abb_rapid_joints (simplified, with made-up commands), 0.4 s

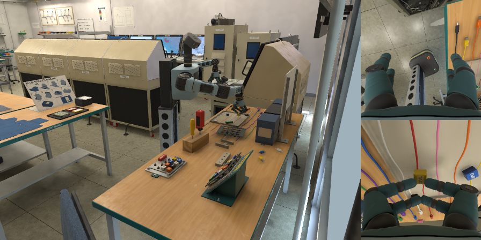R joints 78 -5 -95 69 -104 70 104, 457 145 40, 10 18 -98, -89 47 0, 11, tips 19 -14 109, 19 13 109, -19 6 108, -19 -6 108. L joints 99 133 -82 136 -84 104 -27, 202 472 196, 0 0 -100, 86 -50 0, 112, tips 19 66 131, 19 -66 131, -19 -66 131, -19 66 131. Torso joints 654. Base. Camera 478 -1835 703, -24 91 -35, 97 25 -1
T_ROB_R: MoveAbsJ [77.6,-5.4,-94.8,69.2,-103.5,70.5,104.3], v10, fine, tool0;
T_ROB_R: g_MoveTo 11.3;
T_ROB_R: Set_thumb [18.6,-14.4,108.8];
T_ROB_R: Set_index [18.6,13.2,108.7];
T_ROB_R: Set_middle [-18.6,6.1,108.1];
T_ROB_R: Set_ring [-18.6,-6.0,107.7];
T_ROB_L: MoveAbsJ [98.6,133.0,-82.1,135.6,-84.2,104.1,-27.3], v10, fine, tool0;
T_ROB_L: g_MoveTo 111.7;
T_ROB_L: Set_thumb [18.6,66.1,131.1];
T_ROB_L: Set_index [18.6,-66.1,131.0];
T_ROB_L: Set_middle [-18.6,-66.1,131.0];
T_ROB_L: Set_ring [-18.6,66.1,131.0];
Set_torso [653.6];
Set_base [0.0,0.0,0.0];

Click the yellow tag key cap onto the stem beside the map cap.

T_ROB_R: MoveAbsJ [81.0,15.9,-93.1,89.9,-104.5,74.1,120.7], v300, fine, tool0;
T_ROB_R: g_MoveTo 0.0;
T_ROB_R: Set_thumb [18.6,-8.3,104.7];
T_ROB_R: Set_index [18.6,4.2,102.8];
T_ROB_R: Set_middle [-18.6,-0.9,103.0];
T_ROB_R: Set_ring [-18.6,1.3,102.7];
T_ROB_L: MoveAbsJ [98.6,133.0,-82.2,135.6,-84.2,104.0,-27.4], v10, fine, tool0;
Set_base [-0.1,0.0,0.0];
